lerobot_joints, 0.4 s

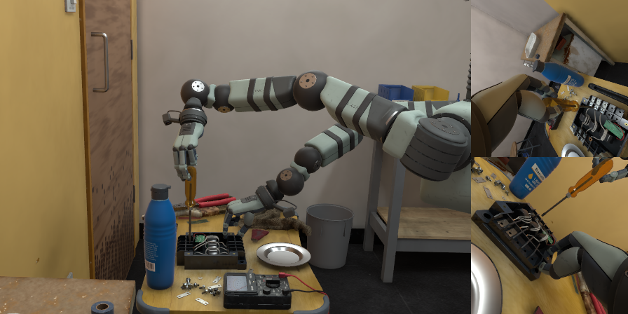R joints 89 -19 61 61 19 21 -58, 523 265 31, 22 22 -95, 64 70 31, 7, tips 13 25 104, 13 51 106, 6 38 53, -9 36 46. L joints 110 -7 -36 45 39 -89 58, 557 388 210, -19 -4 -98, 41 -91 -4, 16, tips 13 -24 104, 20 -51 105, 5 -55 105, -9 -36 47. Torso joints 548. Camera -260 1230 566, 61 -75 -26, -77 -63 3
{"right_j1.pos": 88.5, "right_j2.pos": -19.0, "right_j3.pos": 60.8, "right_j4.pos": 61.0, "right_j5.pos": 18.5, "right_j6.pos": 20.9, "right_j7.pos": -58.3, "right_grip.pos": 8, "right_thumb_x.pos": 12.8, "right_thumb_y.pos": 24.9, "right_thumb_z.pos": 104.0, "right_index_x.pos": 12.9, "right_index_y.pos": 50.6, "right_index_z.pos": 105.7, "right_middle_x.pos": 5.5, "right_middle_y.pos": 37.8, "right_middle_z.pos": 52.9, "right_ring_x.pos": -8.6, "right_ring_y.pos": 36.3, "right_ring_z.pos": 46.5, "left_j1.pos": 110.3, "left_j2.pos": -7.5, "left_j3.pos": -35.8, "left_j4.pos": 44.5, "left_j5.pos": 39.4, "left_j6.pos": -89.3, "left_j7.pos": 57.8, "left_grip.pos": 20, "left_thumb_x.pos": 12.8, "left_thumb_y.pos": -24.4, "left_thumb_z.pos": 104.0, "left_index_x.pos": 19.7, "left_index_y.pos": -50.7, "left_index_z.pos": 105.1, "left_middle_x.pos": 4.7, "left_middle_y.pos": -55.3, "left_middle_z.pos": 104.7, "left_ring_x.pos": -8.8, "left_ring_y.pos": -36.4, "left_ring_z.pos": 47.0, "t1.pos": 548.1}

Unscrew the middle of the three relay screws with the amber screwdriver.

{"right_j1.pos": 88.1, "right_j2.pos": -19.2, "right_j3.pos": 60.4, "right_j4.pos": 60.6, "right_j5.pos": 18.2, "right_j6.pos": 20.9, "right_j7.pos": -58.5, "right_grip.pos": 0, "right_thumb_x.pos": 15.4, "right_thumb_y.pos": 44.9, "right_thumb_z.pos": 97.1, "right_index_x.pos": 17.9, "right_index_y.pos": 26.2, "right_index_z.pos": 94.0, "right_middle_x.pos": 5.5, "right_middle_y.pos": 37.8, "right_middle_z.pos": 52.7, "right_ring_x.pos": -8.6, "right_ring_y.pos": 36.3, "right_ring_z.pos": 46.4, "left_j1.pos": 135.5, "left_j2.pos": -7.6, "left_j3.pos": -14.4, "left_j4.pos": 85.0, "left_j5.pos": 31.3, "left_j6.pos": -38.0, "left_j7.pos": 37.6, "left_grip.pos": 1, "left_thumb_x.pos": 13.9, "left_thumb_y.pos": -42.5, "left_thumb_z.pos": 97.8, "left_index_x.pos": 19.1, "left_index_y.pos": -46.8, "left_index_z.pos": 103.8, "left_middle_x.pos": 4.2, "left_middle_y.pos": -42.0, "left_middle_z.pos": 99.3, "left_ring_x.pos": -8.8, "left_ring_y.pos": -36.4, "left_ring_z.pos": 47.0, "t1.pos": 548.1}
